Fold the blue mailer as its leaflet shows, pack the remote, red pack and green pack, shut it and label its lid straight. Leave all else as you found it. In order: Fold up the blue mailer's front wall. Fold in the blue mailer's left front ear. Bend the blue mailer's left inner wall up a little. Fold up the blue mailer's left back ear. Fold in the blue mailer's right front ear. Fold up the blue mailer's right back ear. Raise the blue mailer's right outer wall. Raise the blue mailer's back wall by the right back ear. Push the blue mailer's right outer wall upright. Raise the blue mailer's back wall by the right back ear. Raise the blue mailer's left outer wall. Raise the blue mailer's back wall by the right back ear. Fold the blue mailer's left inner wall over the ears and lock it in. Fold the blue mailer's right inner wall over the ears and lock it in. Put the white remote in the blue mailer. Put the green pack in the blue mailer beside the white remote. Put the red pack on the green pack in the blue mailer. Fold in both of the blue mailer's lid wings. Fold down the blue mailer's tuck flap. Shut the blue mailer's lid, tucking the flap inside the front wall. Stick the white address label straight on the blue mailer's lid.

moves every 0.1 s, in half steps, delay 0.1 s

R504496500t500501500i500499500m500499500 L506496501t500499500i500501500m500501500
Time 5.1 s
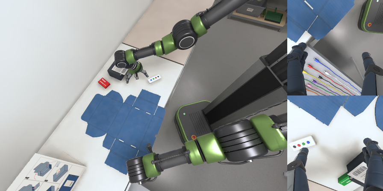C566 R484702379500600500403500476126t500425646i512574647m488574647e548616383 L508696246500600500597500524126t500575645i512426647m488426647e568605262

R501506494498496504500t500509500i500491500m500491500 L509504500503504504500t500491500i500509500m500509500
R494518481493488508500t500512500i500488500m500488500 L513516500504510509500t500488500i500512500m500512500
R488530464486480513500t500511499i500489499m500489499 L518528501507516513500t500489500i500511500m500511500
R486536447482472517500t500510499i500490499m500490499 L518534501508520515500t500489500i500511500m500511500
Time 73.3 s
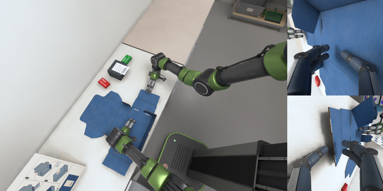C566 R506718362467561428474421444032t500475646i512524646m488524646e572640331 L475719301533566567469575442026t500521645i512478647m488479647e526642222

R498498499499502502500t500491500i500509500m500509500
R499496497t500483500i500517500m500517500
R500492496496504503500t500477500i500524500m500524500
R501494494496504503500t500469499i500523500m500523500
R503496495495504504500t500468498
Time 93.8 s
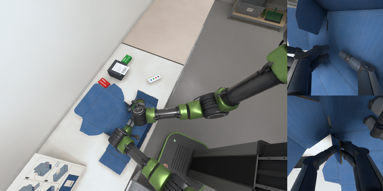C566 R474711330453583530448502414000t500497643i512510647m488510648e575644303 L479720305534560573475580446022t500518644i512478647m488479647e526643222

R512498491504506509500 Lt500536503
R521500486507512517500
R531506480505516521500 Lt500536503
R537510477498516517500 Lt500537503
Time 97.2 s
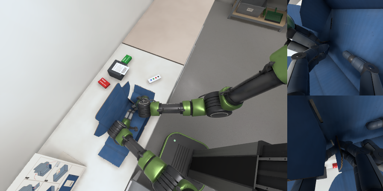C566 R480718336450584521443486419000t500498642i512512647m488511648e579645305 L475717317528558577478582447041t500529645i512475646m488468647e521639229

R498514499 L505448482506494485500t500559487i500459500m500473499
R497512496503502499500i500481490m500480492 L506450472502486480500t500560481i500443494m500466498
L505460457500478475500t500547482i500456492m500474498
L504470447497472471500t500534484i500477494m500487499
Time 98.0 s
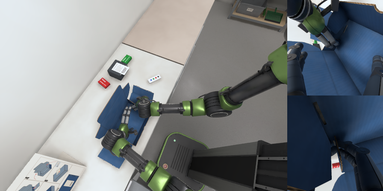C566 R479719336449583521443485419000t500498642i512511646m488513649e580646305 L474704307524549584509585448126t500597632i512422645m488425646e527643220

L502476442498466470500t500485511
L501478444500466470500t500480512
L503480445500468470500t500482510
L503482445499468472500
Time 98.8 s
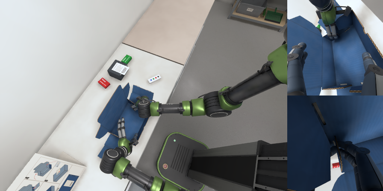C566 R479719336449583521443485419000t500498642i512511646m488512649e580645305 L474697289507545589552574458126t500576645i512425647m488426646e537646210

L502486451499474477500
L501488453499474477500
L501488455498476478500
L501490457500478479500
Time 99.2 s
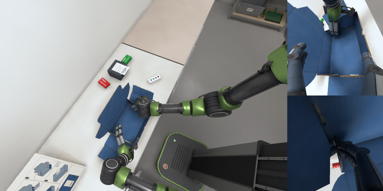C566 R479719336449583521443485419000t500498642i512511646m488512649e580645305 L473695282500545589567566466126t500575646i512425647m488426646e541646207

L501490460499478481500
L502490462499480481500
L501492464500480484500
L502492467499482486500
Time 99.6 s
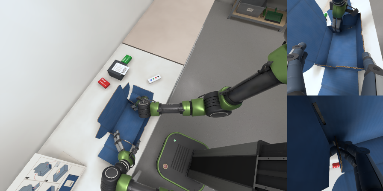C566 R479719336449583521443485419000t500498642i512511646m488512649e580645305 L473694275494546589577558475126t500575646i512425647m488426646e545647205

L502494471499486488500
L502494476499488490500
L503496481500490491500
L503496486499492493500
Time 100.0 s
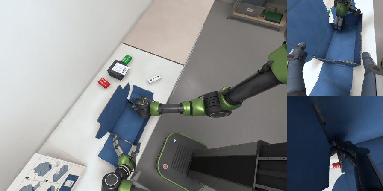C566 R479719336449583521443485419000t500498642i512511646m488512649e580645305 L473693271490547588583553481126t500575646i512425647m488426646e547647205

L502496488501494494500
L501496489500494496500
L500496491
L501498494499496497500
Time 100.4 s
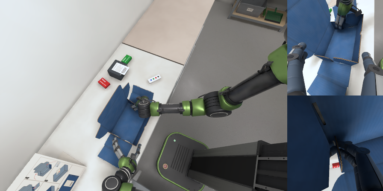C566 R479719336449583521443485419000t500498642i512511646m488512649e580645305 L473692268488547587585550484126t500575646i512425647m488426646e548647204

hold
L502498496499498497500
hold
hold
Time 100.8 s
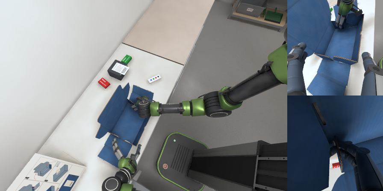C566 R479719336449583521443485419000t500498642i512511646m488512649e580645305 L473692268488548587586549485126t500575646i512425647m488426646e549647204

hold
L502500501
hold
L504500502
L504498502
hold
L504498502
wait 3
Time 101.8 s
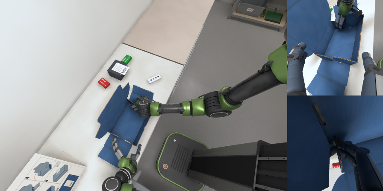C566 R479719336449583521443485419000t500498642i512511646m488512649e580645305 L474692268488548587586549485126t500575646i512425647m488426646e549647204

L499524506499504490500
L494550511495510479500
L490570518494514469500
L488578518491516466500
L490580519492516464500
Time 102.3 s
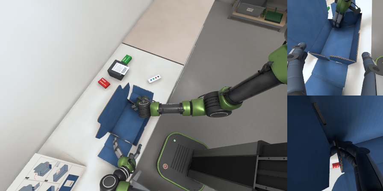C566 R479719336449583521443485419000t500498642i512511646m488512649e580645305 L473698269495550587589541481126t500575646i512425647m488426646e542647206

L488576518491514466500
L479556523493510476500
L470534527
L470518529
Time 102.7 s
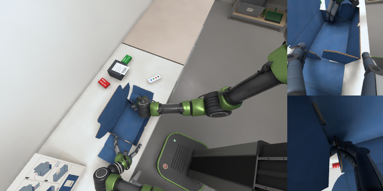C566 R479719336449583521443486419000t500498642i512511646m488512649e580645305 L471710272511552584593523473126t500575646i512425647m488426646e525644210

L477510526
L488510518
L494514511
L497518505
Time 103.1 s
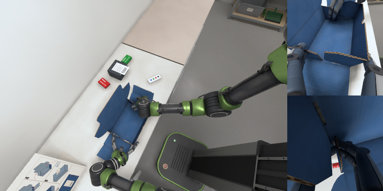C566 R479719336449583521443486419000t500498642i512511646m488512649e580645305 L467713276514553584594521471126t500575645i512425647m488425646e517641213

L501518503m500501501
L502514501
Li500501500
L502510501497500496500m500503501
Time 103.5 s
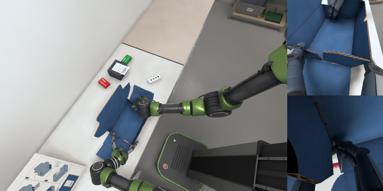C566 R479719336449583521443485419000t500498642i512511647m488512649e580645305 L466715277513553584593523471126t500575645i512424646m488424646e515640214

L502508501i500503501
Lm500504502
hold
R504506502497500496500 L502506501497498494500i500504501m500505502
R502504501493498487500 L505504507498490492500i500504502
R501504503485496478500 L507504513497480489500i500504502m500506502
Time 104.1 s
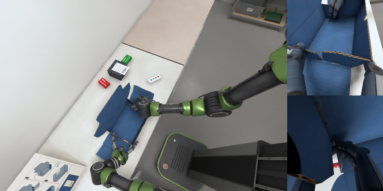C566 R479719336449583521443485419000t500498642i512511647m488512649e580645305 L466715277512553584593524471126t500575645i512424646m488424646e515641214

R500502504480494469500 L511502517496472486500i500504502
R500502504476494464500 L510502519496468486500
R498502504476494464500 L509502521497468485500m500505502
R498502504476494464500 L508502523499466486500
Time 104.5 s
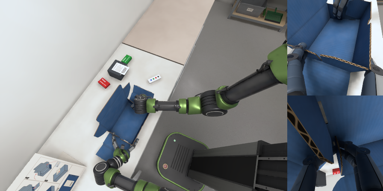C566 R479719336459591513443486419000t500498642i512512647m488512649e574644306 L466715279504553585596521483126t500575645i512426647m488425646e521643213

R499502502482496474500 L506502522499466486500
R502502501489498483500 L507502520499468486500m500506502
L506504515499476488500i500501500
Lt500499500
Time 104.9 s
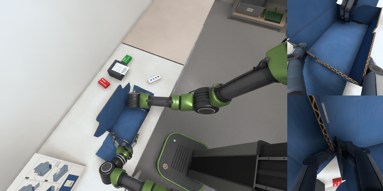C566 R479719336473596502443486419000t500498642i512512647m488512649e566642308 L467714283491553584598518500126t500576645i512428647m488425646e528645211

R503502499 Li500500499m500507503
Li500499500
Lt500497501
Li500498500m500508503
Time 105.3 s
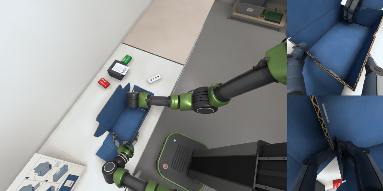C566 R479719336474597501443486419000t500498642i512512647m488512649e566642308 L467714284487553584598517505126t500576645i512428647m488424646e531645210

Rt500513492i500484493m500485494
Rt500505498i500495498m500495498 Li500498499m500509503
Rt500499500i500501500m500501500 Lt500498501
R503500499t500498500i500502500m500502500 Li500497498
R503498499t500497500i500503500m500503500 Lm500510504
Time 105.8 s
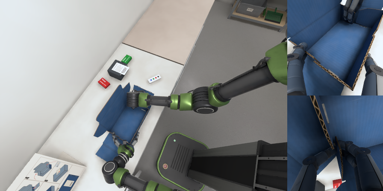C566 R479719336474597501443486419000t500497642i512514647m488514649e565642308 L467714284487553584598517505126t500576645i512428647m488425646e531645210

R504484500t500496500i500503499m500504499 Lt500497502i500496499
R509470500t500485502i500511499m500511498 Li500496499
R513452500496498503500t500476503i500518499m500517498 Li500496499m500511504
R518440501494498503500t500474503i500523500m500521499
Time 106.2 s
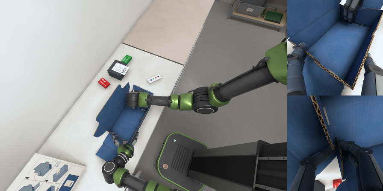C566 R479718336475597501443486419010t500491643i512518647m488518648e566642308 L467714284487553584598516505126t500575646i512427647m488424646e531645210

R519428506490498506500t500470501i500526500m500524499 Li500496498m500512504
R520420513487498507500t500471500i500525500m500524499
R521416520486498508500i500515500 Lt500499500i500495498m500513504
R522416526486498508500t500489500
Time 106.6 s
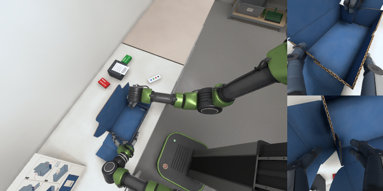C566 R482707337472596497444481419074t500456646i512547647m488545647e572644308 L467714284487553584599516505126t500575646i512427647m488424646e531645210

R523420529488498509500
R526424532488500509500
R529432534485500510500 Li500494497m500514504
R533438536484498512500 Lm500514505
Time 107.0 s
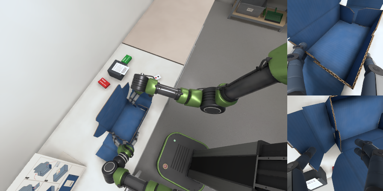C566 R485695341468594490446473421092t500445645i512554647m488554646e576645309 L467714284487553584599516506126t500575646i512427647m488424646e531645210

R535450537483498511500
R539462537483498511500 Li500493497m500515505
R540476535483498511500
R541490534482498513500
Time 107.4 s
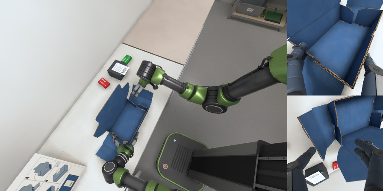C566 R490686347462591481448462423092t500444646i512554647m488554646e580645310 L467714284487553584599516506126t500575646i512427647m488424646e531645210

R542506527479498514500 Li500493497
R542518523477498513500 Lm500516506
R540530515476498514500 Lt500500499i500492497
R537542507474498515500 Lt500500499m500517506
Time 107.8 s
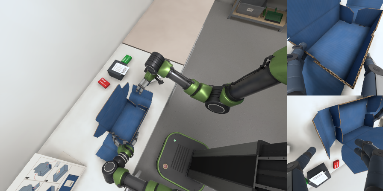C566 R497686352455584469453449428092t500444646i512554647m488554646e586646310 L467714284487553584599516506126t500575646i512427647m488424646e531645210

R532552495473498517500
R530558487473498517500 Lt500500501m500518506
R529566477470498518500
R525570470470500518500 Li500491496
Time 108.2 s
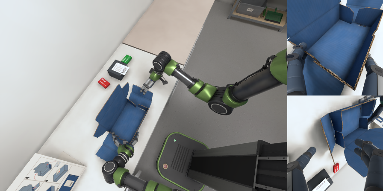C566 R502694351449574457459435437092t500444646i512554647m488554646e590646308 L467714284486553584598516506126t500576645i512427647m488424646e531645210

R524572465469502520500 Lm500518505
R523570462472502519500
R515550472 Li500490496m500519506
R510528482489502508500 Lt500498500m500519505
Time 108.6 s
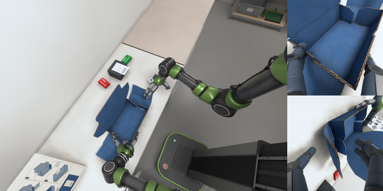C566 R505704346443562447465423447092t500444646i512554647m488554646e592647307 L467714284487553584598516505126t500576645i512427647m488425646e531645210

Li500490495
Li500490495
R501502498500500500500 Lm500520506
Li500489495
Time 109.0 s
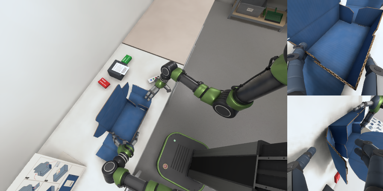C566 R506707344440558444467419451092t500444646i512554647m488554646e593647306 L467714284487553584598516505126t500575645i512427647m488425646e531645210

R499500497499500502500 Lt500499501
R489496487493502510500 L505506498499496493500
R478490477485506519500 L504506500i500488494
R475482471479512527500 Lt500498501
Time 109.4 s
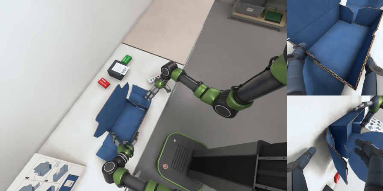C566 R506707344440556444468418452092t500444646i512554647m488554646e593647306 L467714284486553584598516506126t500576645i512427647m488425646e531645210

R477470467476516532500 L504506500499496493500m500521506
R482462465475520534500
R485458460473524533500 Li500487494
R483462452474526531500
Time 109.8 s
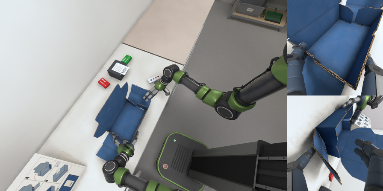C566 R502703339428539443479409465092t500444646i512554647m488554646e596647303 L467714284485553583598516507126t500575646i512427647m488425646e531645210

R482468449476524528500 Lm500522507
R485478460483518518500t500501500
R490488476490510510500 Lm500523507
R497494489
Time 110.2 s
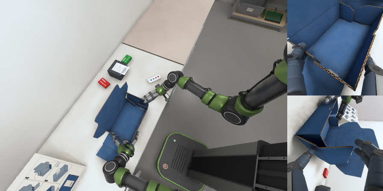C566 R499698332417521449489403479093t500444645i512554647m488554646e602646298 L467714284485553583598516507126t500575646i512426647m488424646e531645210

Li500487494
Lm500523506
hold
Rt500505500i500497499m500495500
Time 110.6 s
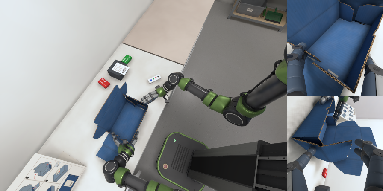C566 R498697331415518450490402481092t500445645i512554647m488554646e603646297 L467713284485553583598516507126t500575646i512426647m488425646e532645210

R500504500494496503500t500512500i500489499m500487500 L504508502499490493500m500523506
R503506504488494505500t500512500i500488500m500487500 L505510507499484493500m500523506
R502508508482492508500t500512500i500487500m500487500 L504510509500484491500
R504510509479492509500t500512500i500499500m500488500 L505510507502488492500
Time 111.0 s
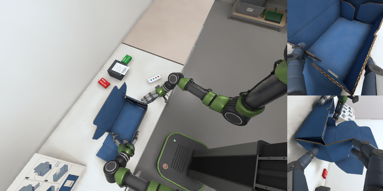C566 R498697331416516449492402483076t500452645i512547646m488544646e602646298 L467713285482554583598517510126t500575645i512426647m488426647e533645210

R502510508482494508500t500512500m500488500 L504510502
R502510505485496506500t500512500m500488500 Lm500524506
R501510503488498505500t500512500i500499500m500488500
R500510500490500506500t500512500i500499500m500489500 L504510497500498491500
